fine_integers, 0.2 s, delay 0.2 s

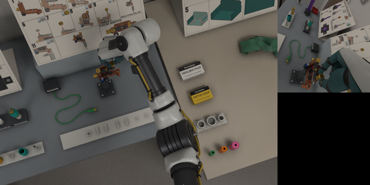R 554 -479 241, 0 2 -100, 78 63 1, 0, tips 9 35 124, 21 55 125, 7 44 69, -10 41 62, -22 41 56. Base. Camera 200 -209 1327, 19 -22 -96, -75 -66 0
55404,-47869,24142,-13455,-28274,-216,0,925,3542,12411,2108,5512,12526,677,4428,6890,-1013,4120,6178,-2198,4057,5560,0,0,0

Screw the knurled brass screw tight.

55381,-47866,24149,-13458,-28273,-210,0,1737,4391,12122,1798,4746,12220,677,4422,6806,-1021,4116,6192,-2167,4060,5563,0,-4,1
